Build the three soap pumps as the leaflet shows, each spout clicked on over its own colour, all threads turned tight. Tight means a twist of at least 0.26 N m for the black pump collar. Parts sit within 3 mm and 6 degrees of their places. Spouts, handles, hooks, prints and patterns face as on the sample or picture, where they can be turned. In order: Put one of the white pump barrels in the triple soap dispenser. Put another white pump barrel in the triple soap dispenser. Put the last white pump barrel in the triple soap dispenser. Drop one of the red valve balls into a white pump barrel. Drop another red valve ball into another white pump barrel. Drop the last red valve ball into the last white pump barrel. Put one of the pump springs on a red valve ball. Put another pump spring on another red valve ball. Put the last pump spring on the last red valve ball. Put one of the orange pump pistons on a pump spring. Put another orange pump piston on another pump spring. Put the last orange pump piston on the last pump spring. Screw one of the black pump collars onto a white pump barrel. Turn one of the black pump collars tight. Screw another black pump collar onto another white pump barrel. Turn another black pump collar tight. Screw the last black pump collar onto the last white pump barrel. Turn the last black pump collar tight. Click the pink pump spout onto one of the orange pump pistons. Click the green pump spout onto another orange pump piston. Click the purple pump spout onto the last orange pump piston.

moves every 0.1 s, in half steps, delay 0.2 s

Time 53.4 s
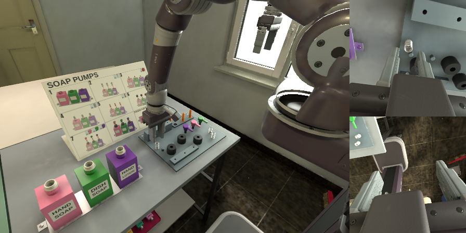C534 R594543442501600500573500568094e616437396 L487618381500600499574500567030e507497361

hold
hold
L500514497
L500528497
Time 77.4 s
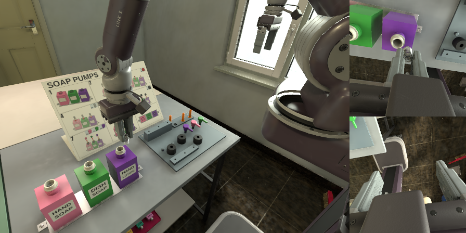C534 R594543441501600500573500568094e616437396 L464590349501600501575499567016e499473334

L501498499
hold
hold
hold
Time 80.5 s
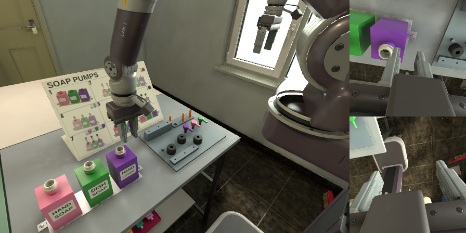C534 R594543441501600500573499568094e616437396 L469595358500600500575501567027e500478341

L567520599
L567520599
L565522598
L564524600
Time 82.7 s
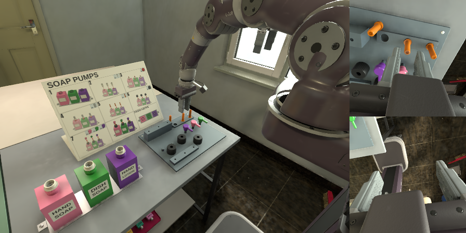C534 R594543442501600500573500568094e616437396 L516614430500600500574500567027e532508383

L503514497
L503530497
L503532497
L500524497
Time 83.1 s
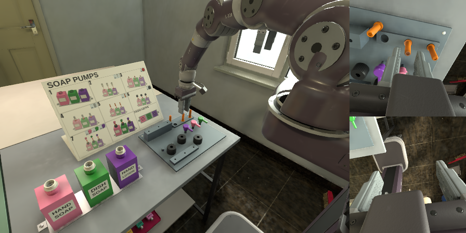C534 R594543442501600500573500568094e616437396 L516617430500600499574500567027e532509383

L500512497
hold
hold
L500498497500500500482
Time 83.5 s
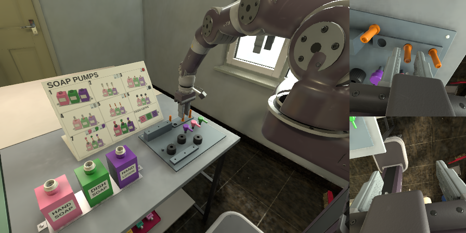C534 R594543442501600500573500568094e616437396 L516621430500600500574500567027e532514383

hold
hold
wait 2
L500498497500500500497
hold
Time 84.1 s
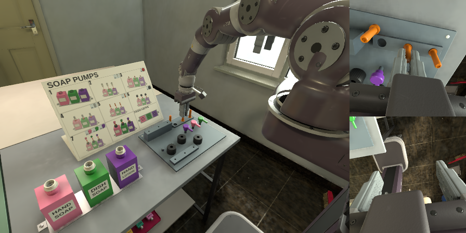C534 R594543442501600500573500568094e616437396 L516621430500600499574500567010e532514383

hold
L498468496
L495438490
L481420470
L463416448
L446424428
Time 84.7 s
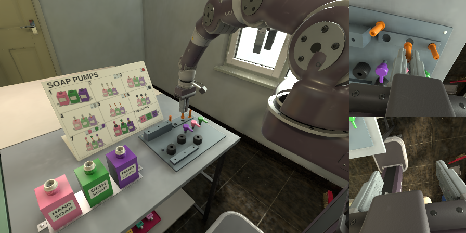C534 R594543442501600500573500568094e616437396 L515613429500600500574500567010e531508383

L437438415
L432450408
L429460405
L429466405
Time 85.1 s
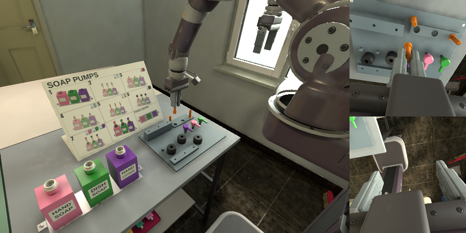C534 R594543442501600500573500568094e616437396 L503598413500600500574500567010e525488374

L428470404
L426474402
L427478401
L427480401
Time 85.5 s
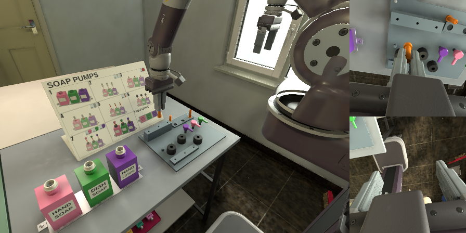C534 R594543442501600500573500568094e616437396 L487591393500600501574500567010e515478362

L427482401499502501500
L427484401
L427486401
L426488400
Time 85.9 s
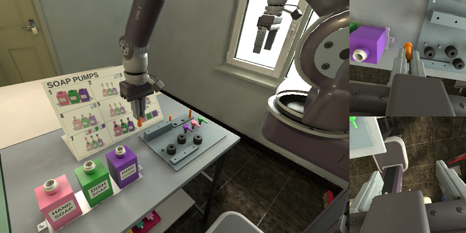C534 R594543442501600500573500568094e616437396 L470587372500600501575500566010e506474349

L426490400
L427492401
L426494402
L427496401
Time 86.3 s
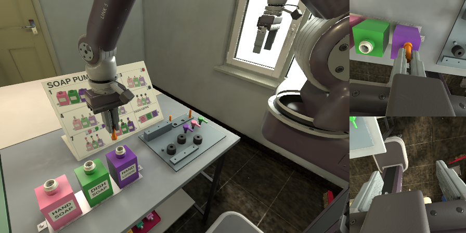C534 R594543441501600500573500568094e616437396 L452585348500600501575499566010e495475332

L427496401
L427500401
L431502406
L446506425
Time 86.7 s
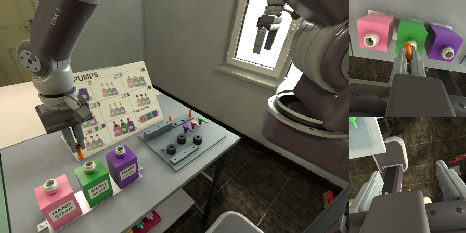C534 R594543441501600500573500568094e616437396 L435585327500600501575499566010e487482319

L464510447
L481506473
hold
hold
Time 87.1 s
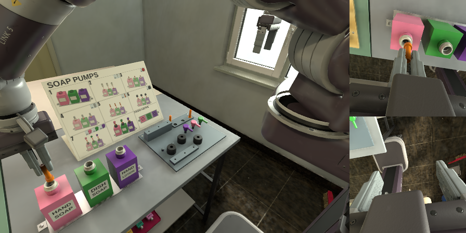C534 R593543441501600500573500568094e616437397 L426587315500600501575499566010e483489313

L503496500
hold
hold
hold
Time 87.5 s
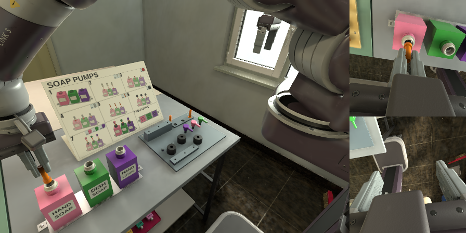C534 R594543441501600500573500568094e616437397 L426587315500600500575500566010e483489313

L504496501
hold
L503496503499500499500
hold
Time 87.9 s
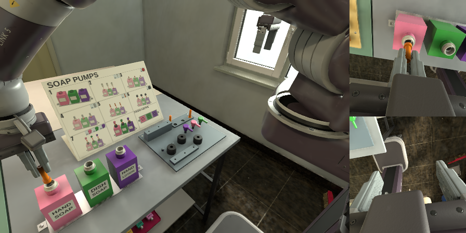C534 R594543441501600500573500568094e616437396 L426587315499600500575500566010e483489313

L503498500
L501504499501500501495
L501512499
L503518500
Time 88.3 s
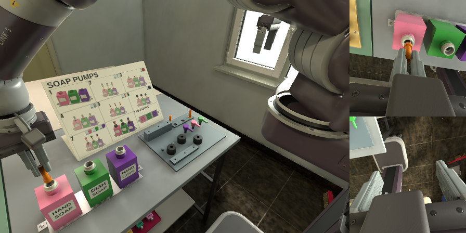C534 R594543441501600500573500568094e616437396 L426587316500600500575500566010e483489313

L503520500
L503520500
L503526500
L503526500
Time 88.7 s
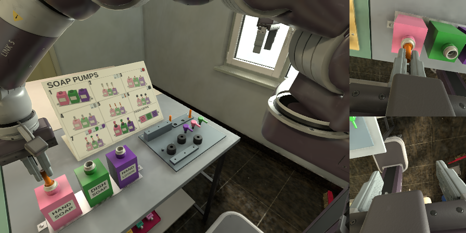C534 R594543441501600500573500568094e616437396 L426591316500600500575500566010e482492313

L503522500
hold
hold
L503510500
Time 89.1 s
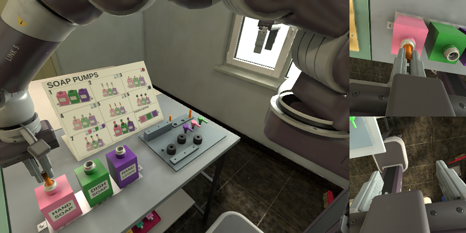C534 R595543441500600500573500568094e616437397 L426592316499600500575500566010e482494313

L503500500499500499510
L503496500
hold
hold
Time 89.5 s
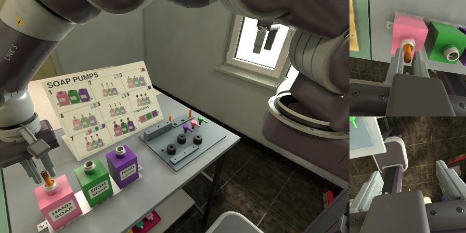C534 R593543441501600500573499568094e616437397 L426592316500600500575500566020e482493313

hold
hold
hold
hold
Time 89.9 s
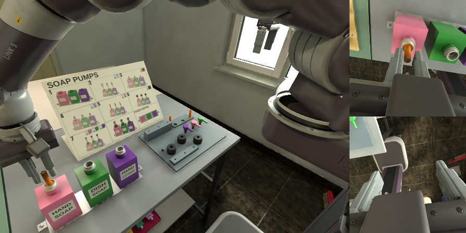C534 R594543441501600500573500568094e616437396 L426592316500600500575500566020e482493313

L504476501
L509454505
L524460527
L543478551500500500508
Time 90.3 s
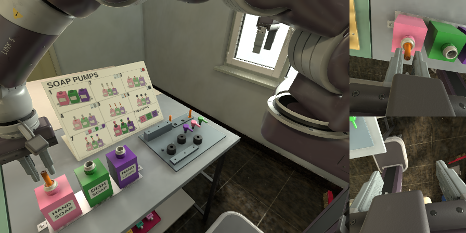C534 R593543441501600500573499568094e616437396 L426587316500600500575500566020e483489313

L558492573
L570502586
L575508593
L577512595
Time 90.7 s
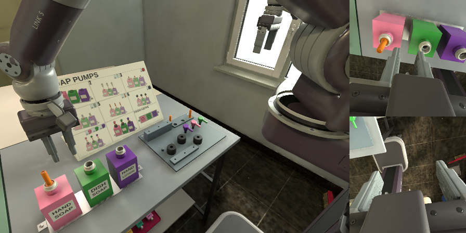C534 R594543441501600500573499568094e616437397 L438585331499600499575501566028e489480322

L578516593
L578518593
L575518593
L574520595
